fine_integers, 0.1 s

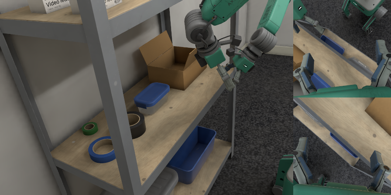R 467 -6 71, 53 37 -76, 63 -78 6, 116. L 373 188 208, -10 -46 -88, -78 59 -22, 116. Base. Camera -28 936 643, 62 -60 -51, -74 -66 -13
46735,-590,7119,-26266,-9639,-9947,11600,37300,18752,20820,11799,-25302,5529,11599,0,0,0

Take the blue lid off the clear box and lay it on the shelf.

46720,-56,7097,-26338,-9705,-9931,11600,37299,19371,20647,11782,-25234,5644,11600,-94,4622,379
